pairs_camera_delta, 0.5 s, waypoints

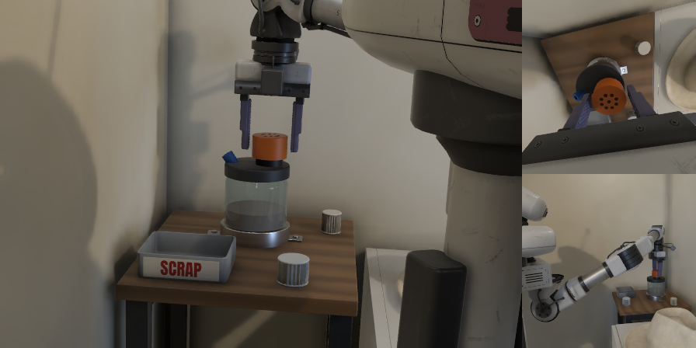R 14 -48 1196, -5 97 22, 100 6 -5, 63. Base. Camera 1221, 4 -97 -22

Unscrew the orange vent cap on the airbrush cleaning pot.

position x=+0 y=+0 z=+0 rotation rx=+0.1 ry=+0.1 rz=-0.1 grip=-20 | base forward=+0 left=+0 turn_left=+0.0
